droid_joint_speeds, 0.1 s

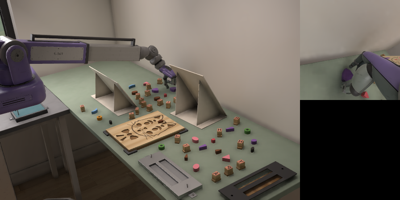R joints -13 74 301 -38 -60 77, 866 99 24, 0 0 -100, 66 -75 0, 28, tips 15 15 122, 15 80 123, 6 37 87, -9 31 78, -18 32 70. Torso joints 702. Base. Camera -75 -1682 883, 37 83 -42, 89 -44 -9

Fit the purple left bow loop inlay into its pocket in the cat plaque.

[0.00, 0.00, 0.000, 0.00, 0.00, 0.00, 0.70, 0.000, 0.000, 0.000, 0.000, 0.000, 0.000, 0.000, 0.000, 0.000, 0.000, 0.000, 0.000, 0.000, 0.000, 0.000, 0.000, 0.000, 0.000, 0.00]
